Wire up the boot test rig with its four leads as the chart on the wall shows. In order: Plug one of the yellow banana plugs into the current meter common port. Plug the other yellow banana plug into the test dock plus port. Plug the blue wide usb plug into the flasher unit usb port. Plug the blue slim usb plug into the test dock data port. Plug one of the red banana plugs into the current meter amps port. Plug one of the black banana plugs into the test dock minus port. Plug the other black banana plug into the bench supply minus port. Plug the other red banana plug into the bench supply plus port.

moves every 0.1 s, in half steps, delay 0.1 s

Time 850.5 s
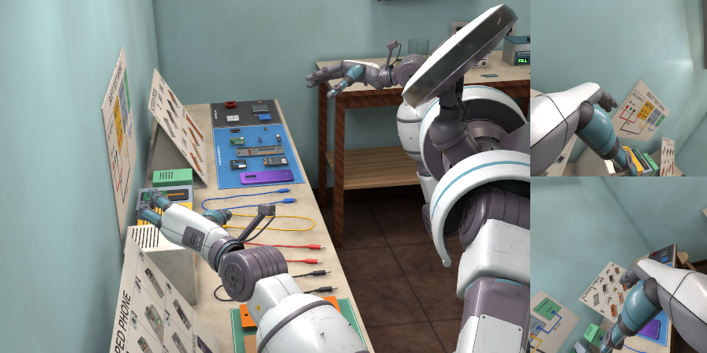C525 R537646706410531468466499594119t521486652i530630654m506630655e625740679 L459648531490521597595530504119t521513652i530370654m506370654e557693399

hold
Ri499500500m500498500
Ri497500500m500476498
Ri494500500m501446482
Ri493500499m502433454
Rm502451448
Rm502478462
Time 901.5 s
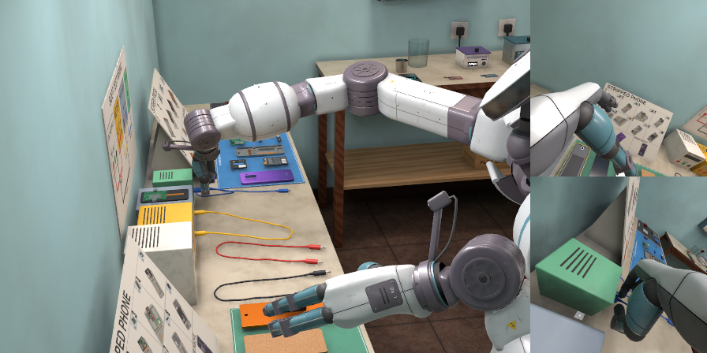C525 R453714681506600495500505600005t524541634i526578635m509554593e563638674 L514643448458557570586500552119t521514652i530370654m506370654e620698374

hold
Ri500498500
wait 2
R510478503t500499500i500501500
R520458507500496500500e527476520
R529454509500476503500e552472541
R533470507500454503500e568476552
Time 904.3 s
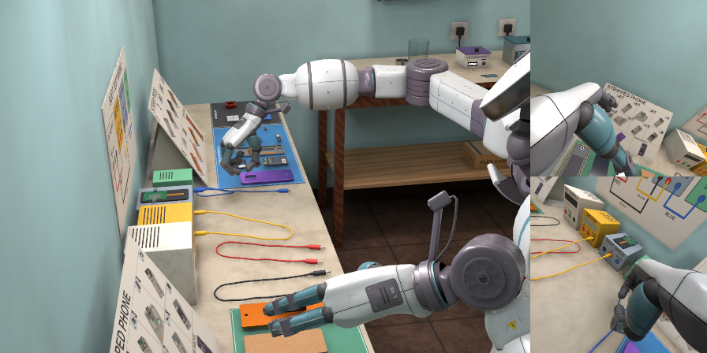C525 R479704689506600494415502447005t524540634i526576635m509554593e609644701 L514642448457557570586500552119t521514652i530370654m506370654e620698374

R519504505494438495500e443506478
R519502505494438495500e435504474
R520504507497438495500e432506472
R523504506497438495500e434504470
R526504506498438493500e435504469
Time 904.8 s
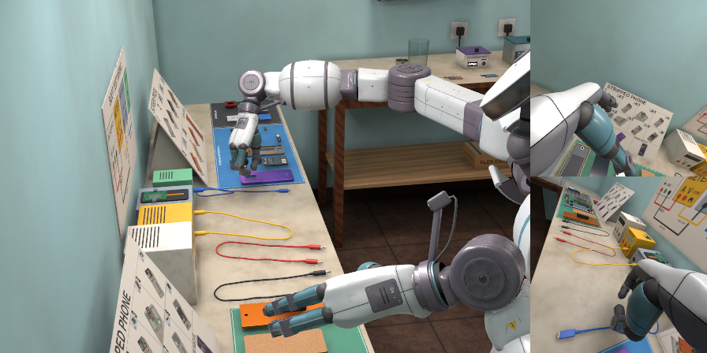C525 R485704691511599495454500411005t524540634i526576635m509554593e596645696 L514642448458557570586500552119t521514652i530370654m506370654e620698374

R529508506498438493500e439504470
R533508507498442493500e451502474
R539512509500448494500
R541520511501466496500
R536530510
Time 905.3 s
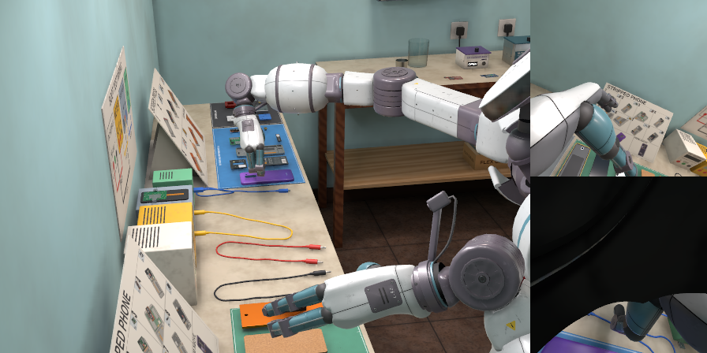C525 R493706693515599500501500400005t524540634i526576635m509554593e585646690 L514643448458557570586500552119t521514652i530370654m506370654e620698374

R525526505
R512514502500500497500
hold
R500500500
hold
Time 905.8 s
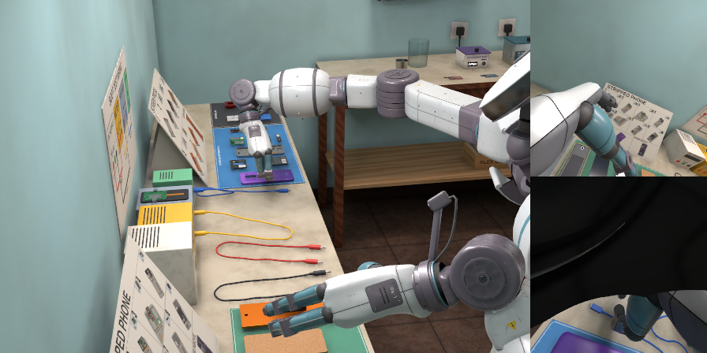C525 R497710694517599500504500400005t524540634i526576635m509554593e588648692 L514643448458557570586500552119t521514652i530370654m506370654e620698374

hold
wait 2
R510512503506506500500
R519526505511512499500
R525538508517516501500
R520544507519518503500
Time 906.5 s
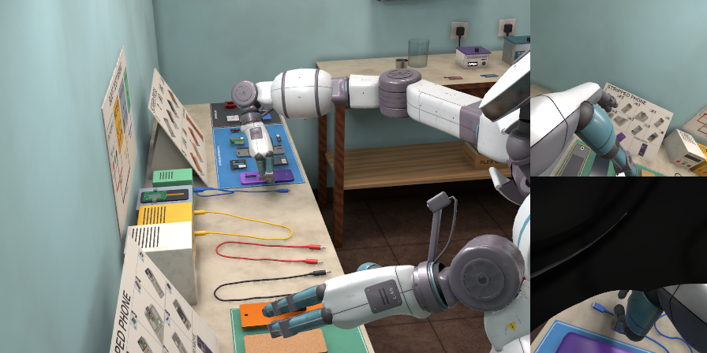C525 R499713695518598504500504400005t524540634i526576635m509554593e591648693 L514643448458557570586500552119t521514652i530370654m506370654e620698374

R515544504514514502500e532498514
R507540501507508501500e516500506
R501530498e504506501
R502524501
R500512503
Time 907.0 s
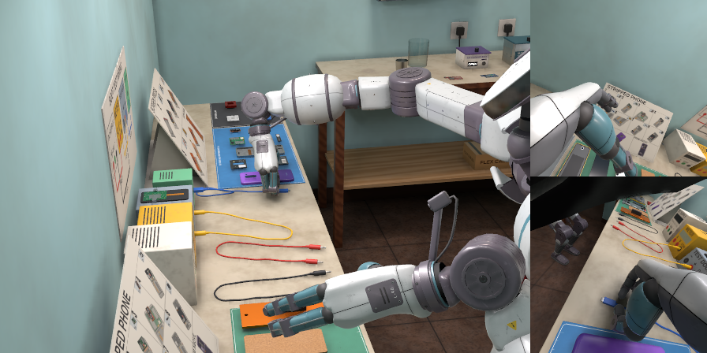C525 R502723696518598512490514401005t524540634i526576635m509554593e597649696 L514643448458557570586500552119t521514652i530370654m506370654e620698374

Ri500501500
R500504500
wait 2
Rt500504500i500498501
R502504501t500505500i500497501
Ri500496501
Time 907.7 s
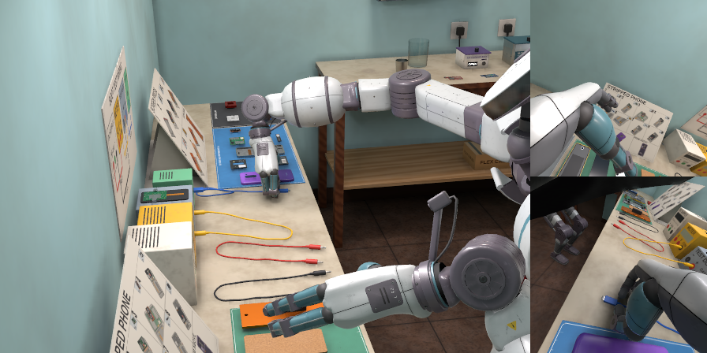C525 R502724696517598512490513401004t524540634i527576634m509554593e597650696 L514643448458557570586500552119t521514652i530370654m506370654e620698374

Rt500504500i500496501
Rt500498500i501496501
Ri501496501
Rt500503498i500497499m500500499
Rt502515493i502490494m500500497
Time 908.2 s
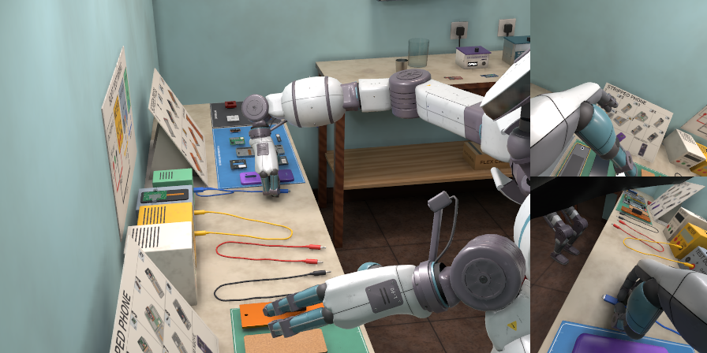C525 R502724696517598512490513401000t524543634i528569635m509554593e597650696 L514643448458557570586500552119t521514652i530370654m506370654e620698374

Rt503524487i503482488m500499496
R499504502t504526484i505479485m500500496
Rt504527484i504477484m500500496
Rm500500496
Rm500500496
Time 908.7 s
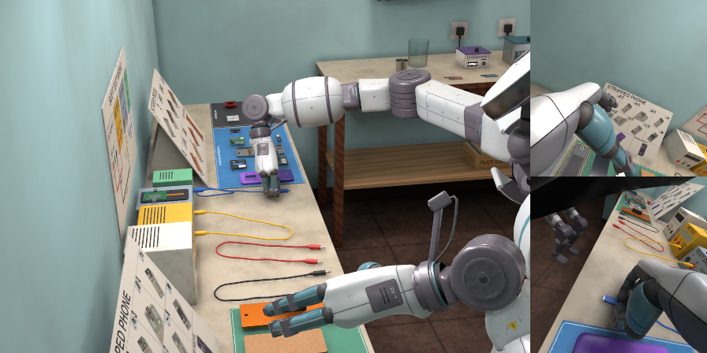C525 R502724696517598512490513401000t523544634i527569635m509554588e597650696 L514642448458557570586500552119t521514652i530370654m506370654e620698374

Rm500500496
hold
R498496499t504524485i504479486m500500496
R498478496t504521488i504482489m500500496
R493456481t504517491i503485491
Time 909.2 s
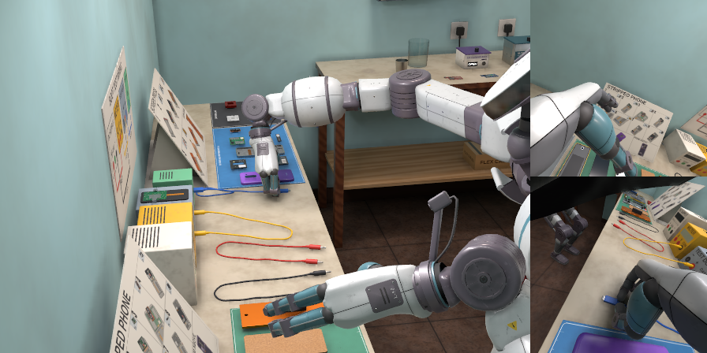C525 R502724696517598512490513401000t523545634i528570636m509554582e597650696 L514642448458557570586500552119t521514652i530370654m506370654e620698374

R481442451t503512494i502489493m500501497
R468444420t503508496i502492495m500501497e485476493
R457456402t501505497i501495496m500501498e469478487
R454466399501502498500i501495497m500502499e462484483
R449474405500506500500m500501501e459490481
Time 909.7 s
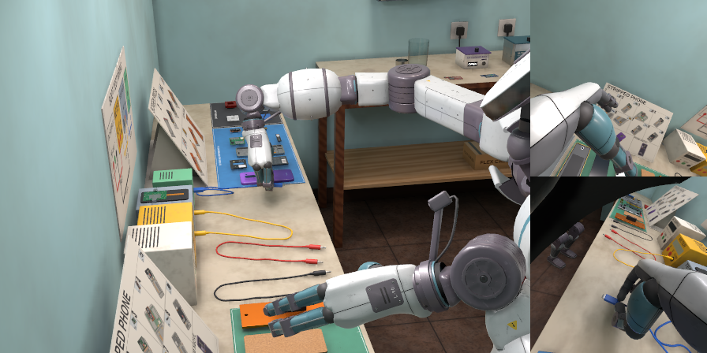C525 R497712683517598512490514401000t524545634i527570636m509555577e595646695 L514643448458557570586500552119t521514652i530370654m506370654e620698374

R452482426499516502500
R466490456499536502500t501506497i501494497
R483494483499554502500t501507497i501493496
R494498498499562502500t501508496i502492496e549494523
R497498500499562502500t501509496i502491495
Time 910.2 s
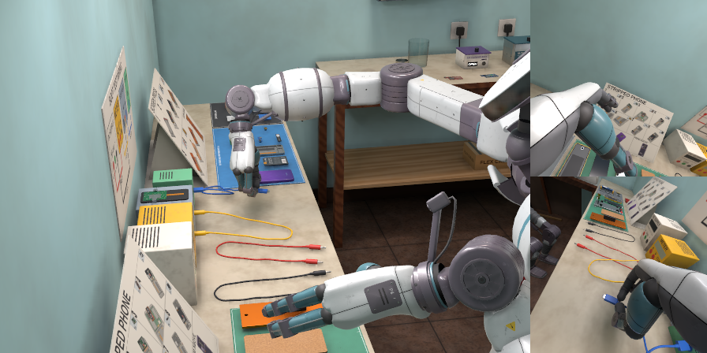C525 R487708666520598509469515406000t524545634i527570636m509556578e591644693 L514643448458557570586500552119t521514652i530370654m506370654e620698374

R496498499499562502500t501510495
R494500498500562503500
R494498500500564503500
R496498499500564503500e553488518
R497498500500562503500
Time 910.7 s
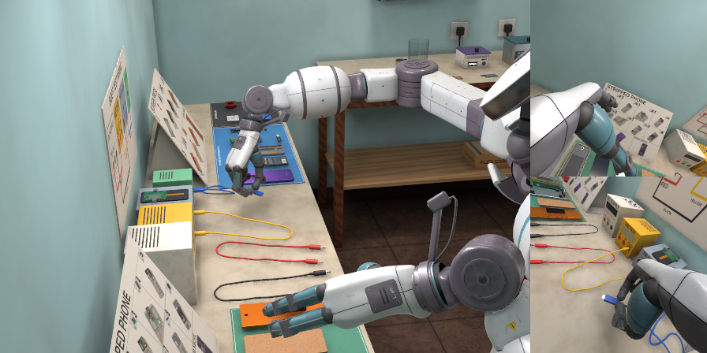C525 R486708665522598498426515435000t524545634i527570636m509556578e602643698 L514643448458557570586500552119t521514652i530370654m506370654e620698374

R497500500500562503500
R497500500500562503500
R497500500500562503500
R496500499500562500500e522484505
R496500499500562500500
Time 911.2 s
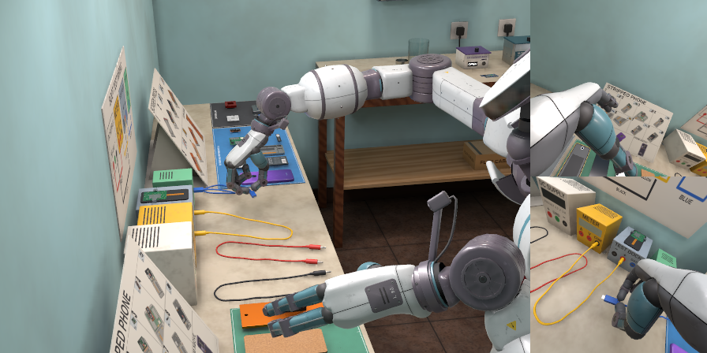C525 R485707664517598488403514483000t524545634i527570636m509556578e612641701 L514642448458557570586500552119t521514652i530370654m506370654e620698374

R496498499502562501500
R497502497503562500500
R497500497501562498500
R495500496501562498500e483488496
R496500499501562498500
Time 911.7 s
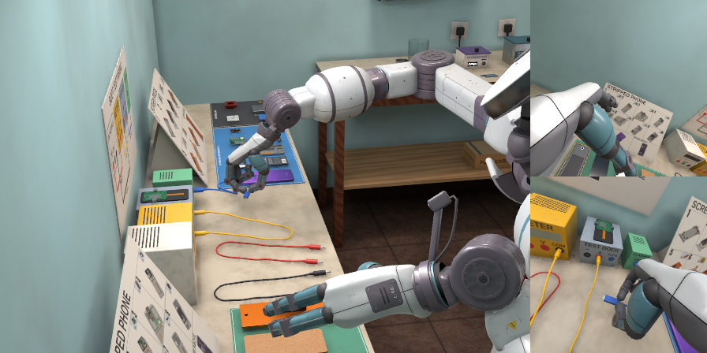C525 R483707664509598482408515535000t523545634i527570636m509556578e613639701 L514642448458557570586500552119t521514652i530370654m506370654e620698374

R495500496501562498500
R494498495501562498500
R495500496501562498500
R495500496501562498500e456488484
R494502495501562498500
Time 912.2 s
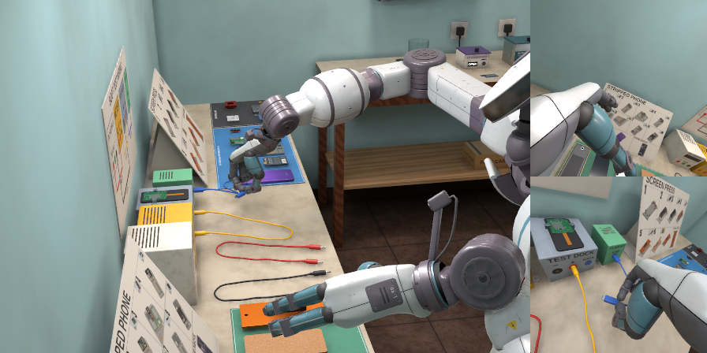C525 R482707663498598480439515578000t523545634i527570636m509556578e606637699 L514642448457557570586500552119t521514652i530370654m506370654e620698374

R492502494503562497500
R490506494501560496500e441488474
R482506490500554497500
R473512488500544497500
R468522489
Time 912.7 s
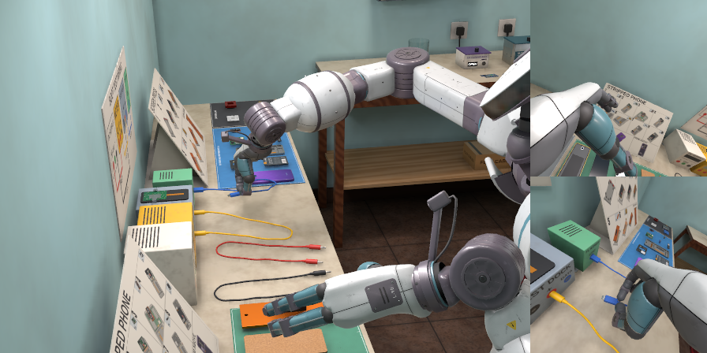C525 R479707662489598483485515598000t523545634i527570636m509556578e592634693 L514642448458557570586500552119t521514652i530370654m506370654e620698374

R468526491501508498500
R477518496t502508496
R490508499t502505498i501494497
R498502499t502504498i501495497
hold
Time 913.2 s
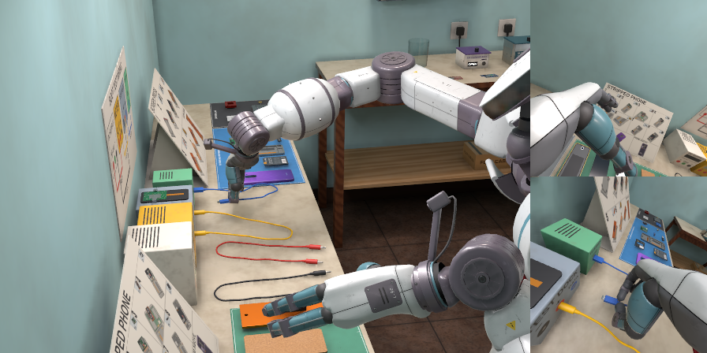C525 R473712660488598485496515599000t524545634i528570635m509556578e584636689 L514643448458557570586500552119t521514652i530370654m506370654e620698374

Rt500503499i500499500
Rt500504499i500498500
Rt500505498i500497499
Rt500505498i500496499
Rt501506497i501495498
R500502500500498500500t501506497m500500501
R493508502503484503500t500502499i500499499m500499504
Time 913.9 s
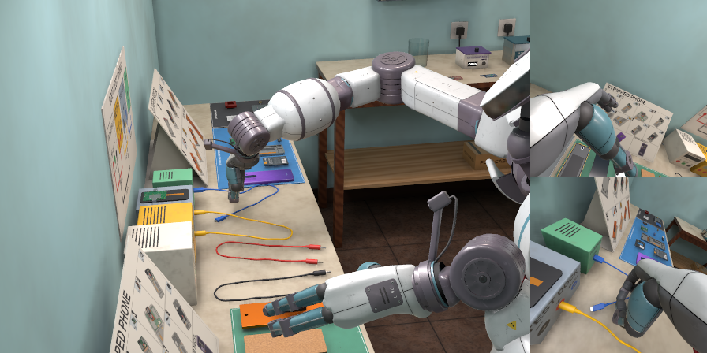C525 R473712660488598485496515599000t524550632i528565634m509556578e584636689 L514642448458557570586500552119t521514652i530370654m506370654e620698374

R486514504506470505500t500495500i499507500m500498509
R486516504508462506500t500490501i499512501m500501510
R487514503508462506500t500490501m500500511
R490514502509462508500i499506501e527504515
R490514502509460508500t500498501i499501501e525502513
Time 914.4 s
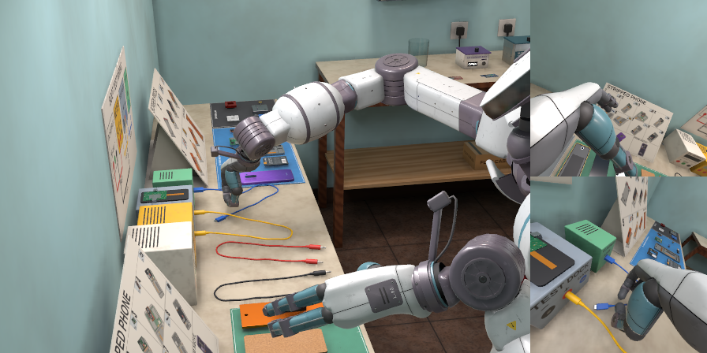C525 R470715661488598487473510596003t524542633i527575635m509555589e587638691 L514643448458557570586500552119t521514652i530370654m506370654e620698374

R492516504506460508500e531502516
R493518502506462508500e531508516
R494526500505468507500
R496532502505478504500
R496530502503488503500
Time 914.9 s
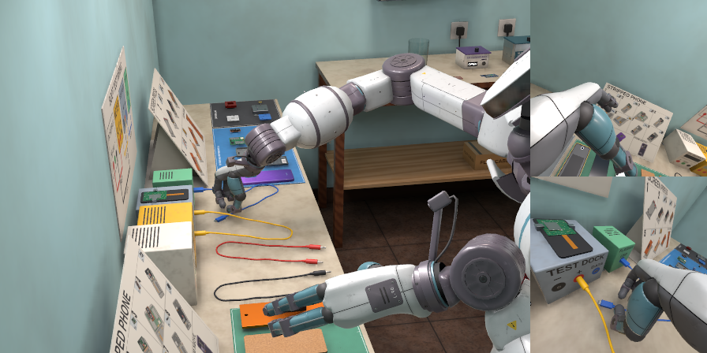C525 R468719661487599489443501582005t524540634i526577636m509555593e593639694 L514642448458557570586500552119t521514652i530370654m506370654e621698374

R497524500
R500514500499500502500
hold
hold
hold
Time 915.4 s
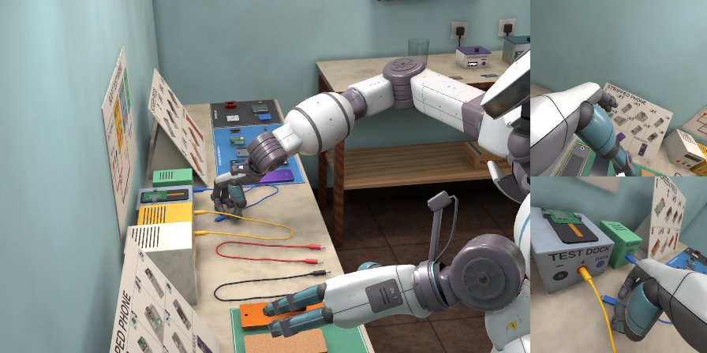C525 R468724661486598489439500579005t525540633i526577636m509555593e593642694 L514642448458557570586500552119t521514652i530370654m506370654e620698374

Rt499502500i500498500
Rt500505500i501495500
Ri501495500
Rt500504500i501495500
Rt500503500i501495500
Ri500495500
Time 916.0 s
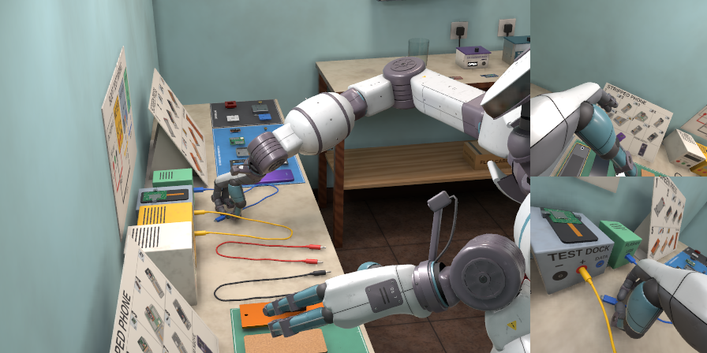C525 R468724661486598489439500579000t524546633i527571636m509555593e593642694 L514642448458557570586500552119t521514652i530370654m506370654e620698374

Rt500503500i500495500
Rt500503500i500499500
Rt500503499i501496498m500500499
Rt500504498i501495497m500500498
Rm500500497
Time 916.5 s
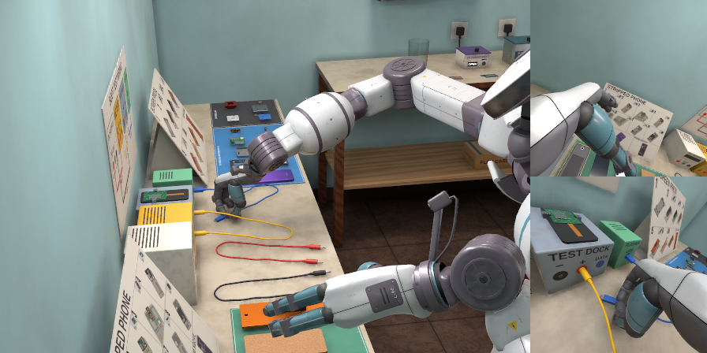C525 R468724661486598489439500579000t524548633i528567636m509555593e593642694 L514642448458557570586500552119t521514652i530370654m506370654e620698374

Ri501494497m500500497
Rt500505497m500500497
Ri501494497
Rt501506497i501493497m500500498
hold
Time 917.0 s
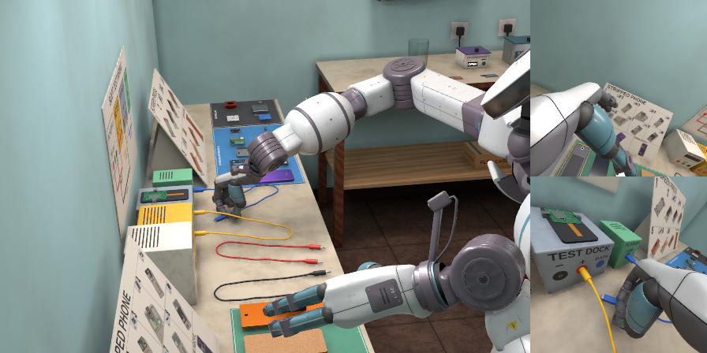C525 R468724661486598489439500579000t524547633i528566635m509555588e593642694 L514643448458557570586500552119t521514652i530370654m506370654e620698374

R500492500t501508496i502493496m500500498
R501472498i502492495
R503458500498508499500t501509495m500500498
R506460500497520497500t501510495i501491495m500500497e491480495
R508472499495532493500t501508496i501493496m500500496
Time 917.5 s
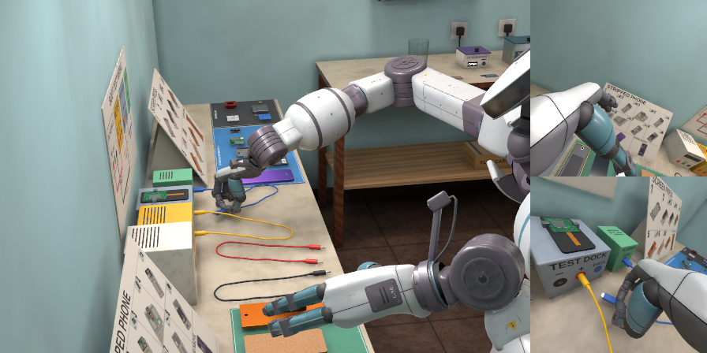C525 R468719661486598489442501581000t525547633i529566635m509555586e594640695 L514642448458557570586500552119t521514652i530370654m506370654e620698374

R507480498494538492500t500506497i500494497m500500496
R506482500492538494500i501494497m500500496
R507486501492538494500t501507496i501493496m500500497
R510486501492538494500t501506497i501494497m500501497e473492485
R511486499492538494500t501507497i501493496e479488488
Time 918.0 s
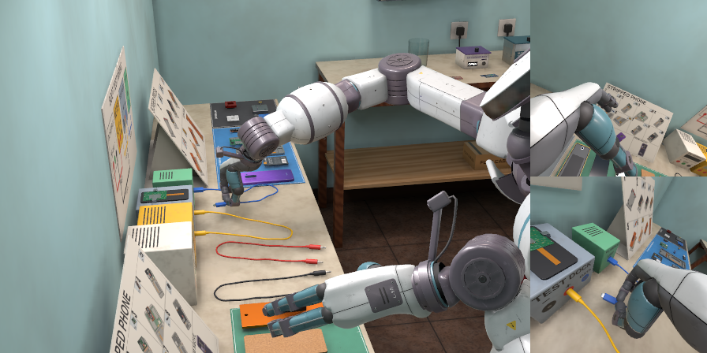C525 R470714661487598487470509595000t524547633i528566635m509555580e589638692 L514642448458557570586500552119t521514652i530370654m506370654e620698374

R516482500493536496500t501508496e488490493
R525474498493530496500t501509496i502492496e497490497
R524480497495522496500i502491495
R507496495
R491512495t501509495
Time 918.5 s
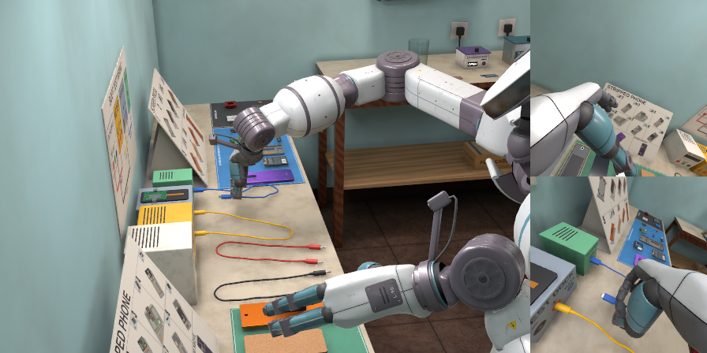C525 R475709661486598485496515599000t524548633i528566636m509556579e587635691 L514642448458557570586500552119t521514652i530370654m506370654e620698374

R487514497
R493508499500500500500
hold
hold
hold
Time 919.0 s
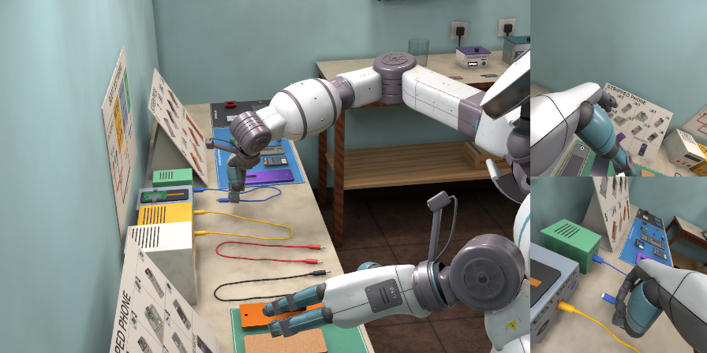C525 R473712660487598485496515599000t524548633i528566636m509556579e585636689 L514642448458557570586500552119t521514652i530370654m506370654e620698374

hold
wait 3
R487502500498500499500
R474504499495498496500
R460506498494496492500
R456508497494496492500
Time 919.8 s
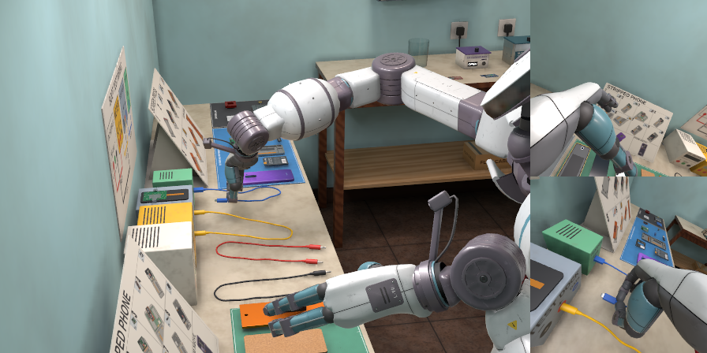C525 R471712660488598484496516599000t524548633i528566636m509556579e583637688 L514642448457557570586500552119t521514652i530370654m506370654e620698374

R454508495494496492500e456496471
R459506497495498493500
R466500497
R476500498
R483500499
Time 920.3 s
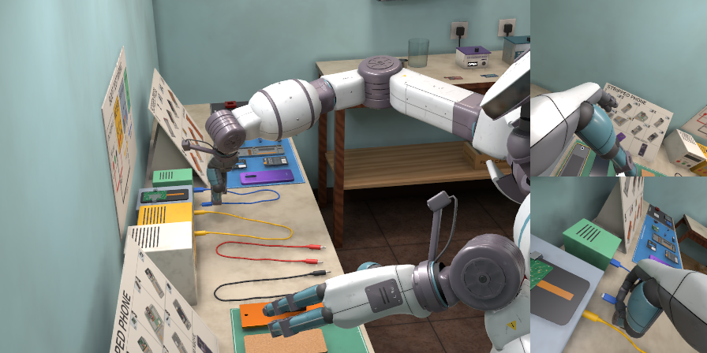C525 R461713659495598479495521598000t524548633i528566636m509556579e573637682 L514643448457557570585500552119t521514652i530370654m506370654e620698374

R487500500
R492500501
R493500499
R493500499
R493500499
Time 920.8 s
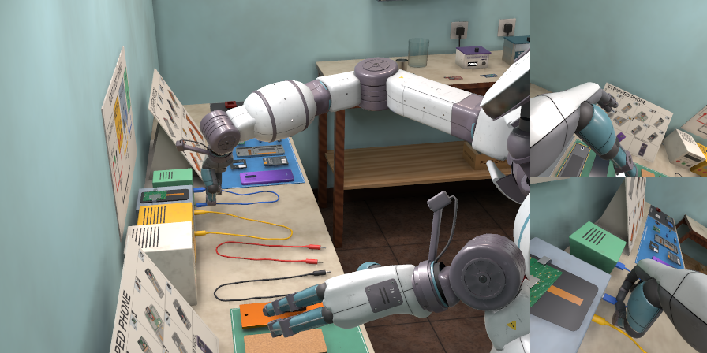C525 R458713659494598479495521598000t524548633i528566636m509556579e571637680 L514643448458557570586500552119t521514652i530370654m506370654e620698374

R491500498
R490500497
hold
hold
R493500499500498500500
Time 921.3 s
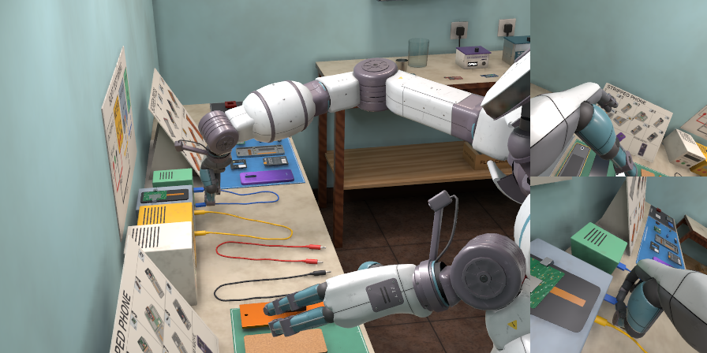C525 R457713659494598479495521598000t523548633i528566636m509556579e570637679 L514642448458557570586500552119t521514652i530370654m506370654e620698374

hold
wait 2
R491498498
R488498495
R487500494
R487500494
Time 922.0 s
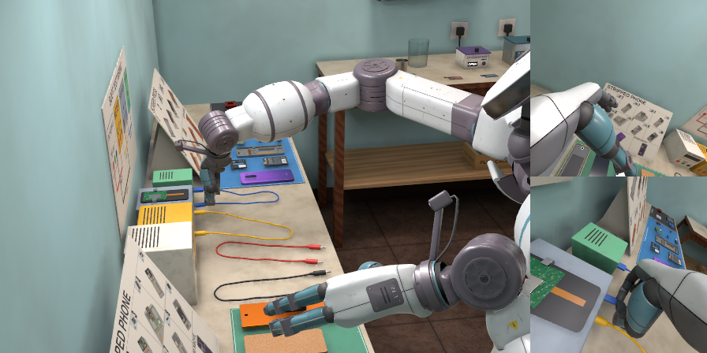C525 R457713659495598479494521598000t523548633i528566636m509556579e570637679 L515642448457557570586500552119t521514652i530370654m506370654e620698374

R484500494
R487500494
hold
R490498494
hold
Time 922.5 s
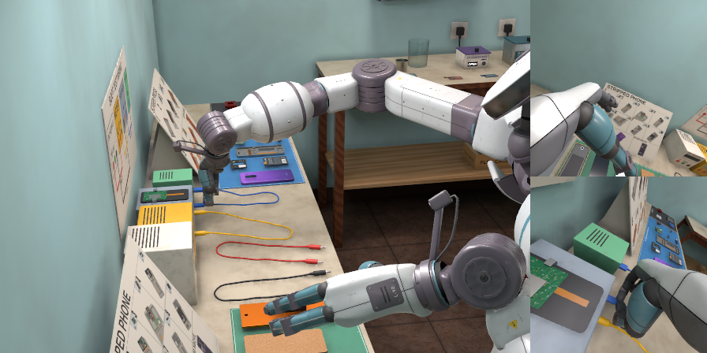C525 R456714658494598479494521598000t523548633i528566636m509556579e569638679 L515642448457557570586500552119t521514652i530370654m506370654e620698374

hold
R494498495t502508496i501492495m500500501
R497498495t501502498i500499498m500499506
R498498496t501495499i499506499m500501509
R498498496t501492500i499509499m500499512
Ri499508500m499499509
Ri499506500
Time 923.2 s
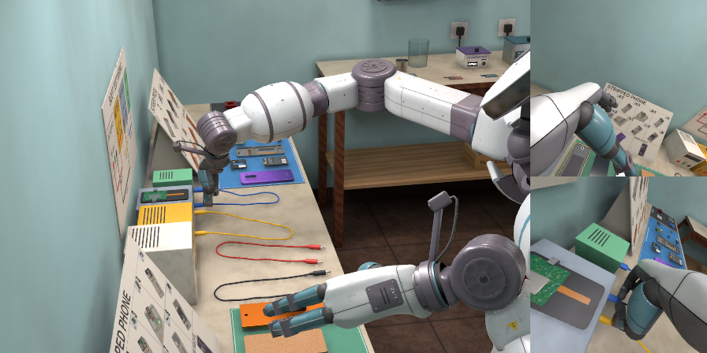C525 R456713657494598479494521598001t524543633i527574635m509555590e569638679 L514642448457557570585500552119t521514652i530370654m506370654e620698374

Ri499504500
Ri500501500
Ri500499500
Ri500498500
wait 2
R510480503t500499500
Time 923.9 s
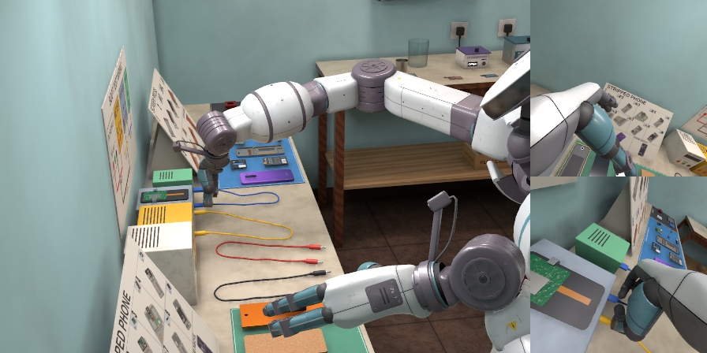C525 R456713658495598479494521598005t524540633i526577635m508554593e569638679 L514643448458557570586500552119t521514652i530370654m506370654e620698374

R524460502500496500500e523480516
R540450489502478501500e541472529
R550458469503458503500e557474538
R549474457503444503500
R543484455503442503500
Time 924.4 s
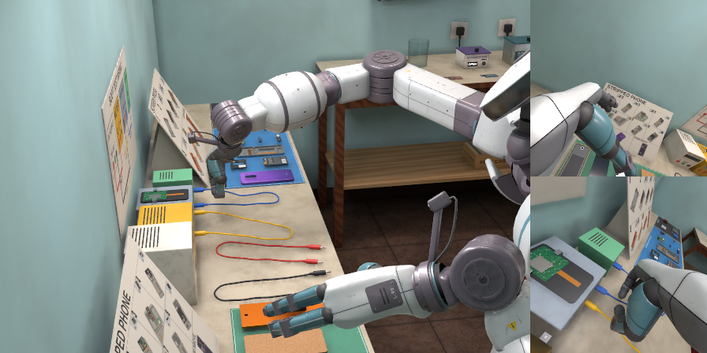C525 R464704654497598480475519595005t524539633i526577635m508554593e576633684 L514642448458557570586500552119t521514652i530370654m506370654e620698374

R537500456503442503500
R533500457502440504500
R530500458500440503500e546502526
R531500460499442504500e543504523
R528500461499442504500e544504522
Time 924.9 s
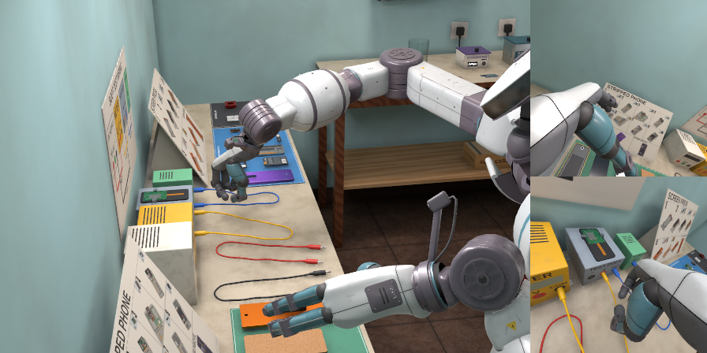C525 R473703644504598483431515571005t524539633i526577635m508554593e589634691 L514642448458557570586500552119t521514652i530370654m506370654e620698374

R528504463499440504500e544508522
R524498465498440506500
R528508466499442504500
R525502464498442506500
R525502464496442505500
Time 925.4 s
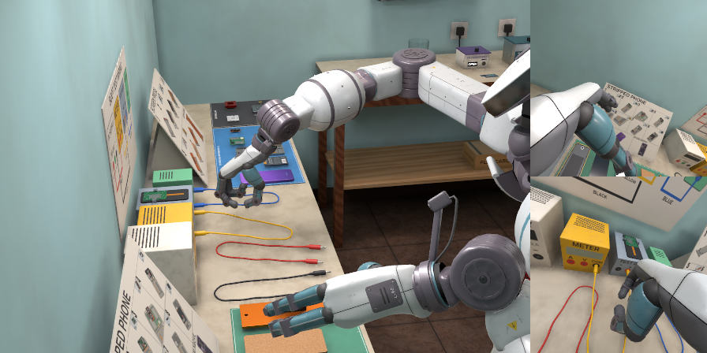C525 R480704635508599487405512528005t524539633i526577635m508554593e598635696 L514643448458557570586500552119t521514652i530370654m506370654e621698374

R527502465496440505500
R525500467496440505500e519508508
R525502467495442503500e512504505
R524502465495442503500e507508504
R524500465495442503500e502510501
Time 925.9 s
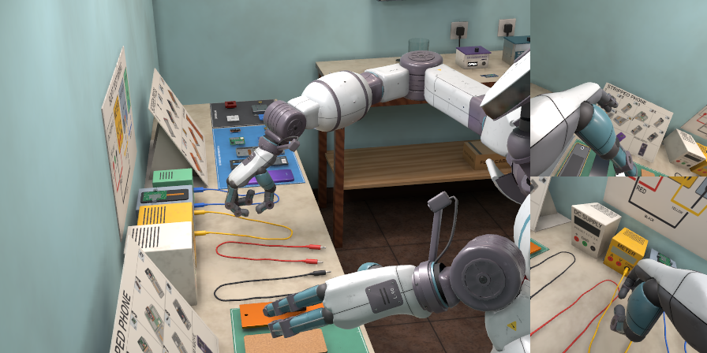C525 R487704626511599490403508477005t524539633i526577635m508554593e604638699 L514642448457557570586500552119t521514652i530370654m506370654e620698374

R527502465496440502500e491514498
R527500462494440500500e484510494
R528502461494440500500
R528502458494442500500
R532506456493442499500
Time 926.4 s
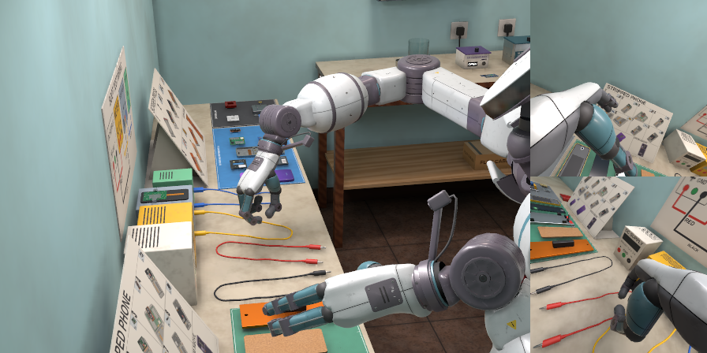C525 R494704617513599493427504432005t524539633i526577635m508554593e602640698 L514642448458557570586500552119t521514652i530370654m506370654e620698374

R534504453494440498500
R538504448494442498500e463510485
R543510442494446498500e462508483
R547514441497452497500
R543524452497470497500
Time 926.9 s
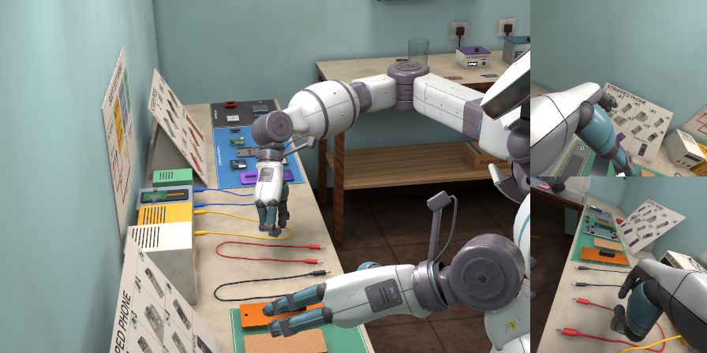C525 R504706604516599495467500405005t524539633i526577635m508554593e595644695 L514643448458557570586500552119t521514652i530370654m506370654e620698374

R530526470
R517522486
R508512494
R503504497
hold
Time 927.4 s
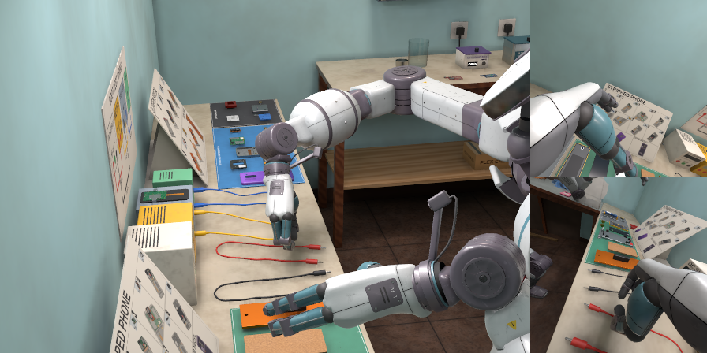C525 R510710599517599496476500403005t524539633i526577635m508554593e593647694 L514642448458557570586500552119t521514652i530370654m506370654e620698374

hold
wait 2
R511512499
R524526499501502498500
R530540499
R526546501500504500500e519508508
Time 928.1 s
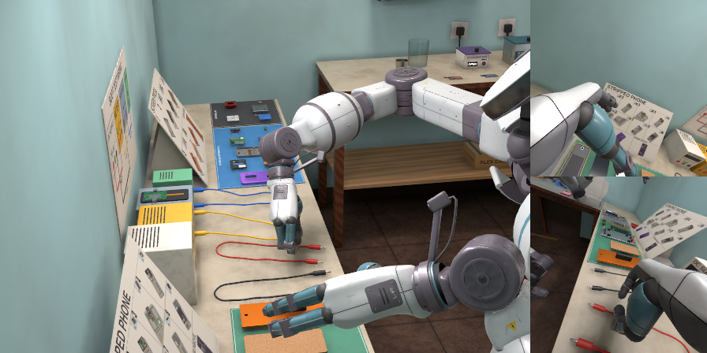C525 R513714598517598496475501403005t524539633i526577635m508554593e594648695 L514643448458557570586500552119t521514652i530370654m506370654e620698374

R518548500
R510542501
R504534498
R501524498
R500512500
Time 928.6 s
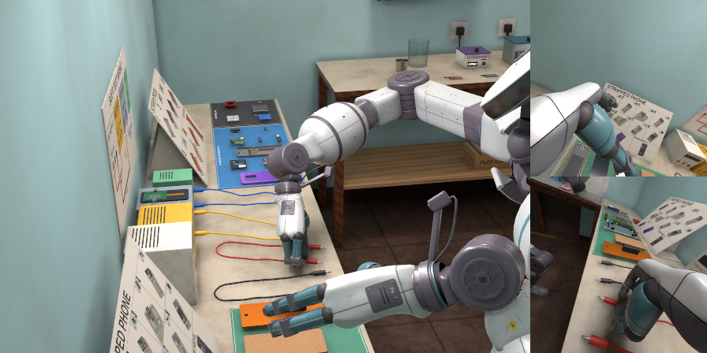C525 R516724598517598496474500404005t524539633i526577635m508554593e597651696 L514643448458557570586500552119t521514652i530370654m506370654e620698374

hold
Rt500500501
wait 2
R500504500t500503501i500497501
Rt500504501i501496501
Ri501495500
Rt500503500i501495500
Rt500503500i500495500
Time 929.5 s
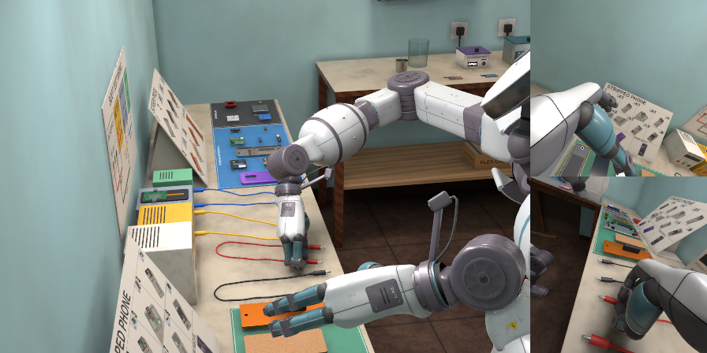C525 R516724598517598496474500404000t524543633i527573636m508554593e597651696 L514642448458557570586500552119t521514652i530370654m506370654e620698374

Ri500495500
Rt500503500i500495500
Rt500502499i500496498
Rt502512493i503488492m501500497
Rt504523487i505479486m501499496
